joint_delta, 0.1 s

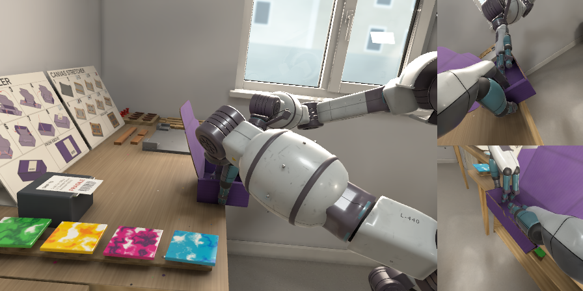R joints 85 46 -59 113 68 -68 33, 664 -63 851, -26 19 -95, 84 53 -12, 35, tips 73 128 92, 38 177 119, 6 190 125. L joints 86 37 -49 89 98 -77 -53, 755 93 872, 0 -16 -99, 3 99 -16, 16, tips 21 -33 154, 30 -70 155, 6 -71 155. Torso joints 381. Base. Camera 798 867 1227, -2 -96 -28, -99 -1 10

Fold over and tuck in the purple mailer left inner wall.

R513483488471531459497485t500500500i500500501m495485514 L490504510491528511477496t500500500i500501500m500505500 T499 B500500500
